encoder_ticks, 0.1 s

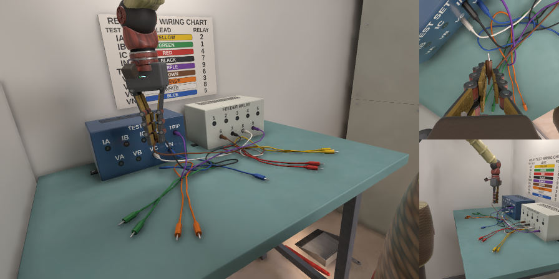R joints -9 29 28 75 0 49 54, 680 109 136, -1 0 -100, -70 -71 1, 11. Torso joints 300. Base. Camera 138 338 309, 76 -56 -32, -61 -79 -7
1941,2373,2365,2896,2050,2609,2659,11,300,0,0,2048

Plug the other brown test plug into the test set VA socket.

1912,2433,2345,2835,2053,2628,2454,0,300,0,0,2048
